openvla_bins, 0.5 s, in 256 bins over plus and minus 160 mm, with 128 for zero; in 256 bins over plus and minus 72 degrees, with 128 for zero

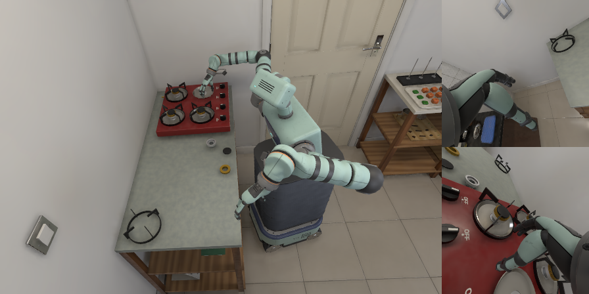R -85 -352 1656, 4 71 70, -73 50 -46, 71, tips 13 -2 105, 20 81 106, 5 81 105. L 94 191 813, 9 68 73, 86 -42 28, 81, tips 13 10 103, 18 -89 104, 3 -90 105. Base. Camera 1118, -9 -67 -73

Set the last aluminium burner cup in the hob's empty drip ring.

105 188 59 127 111 107 223 128 128 128 128 128 128 128 128 128 128 128 128 128 128 128 255 128 128 128 128 128 128 128 128 128 128 128 128
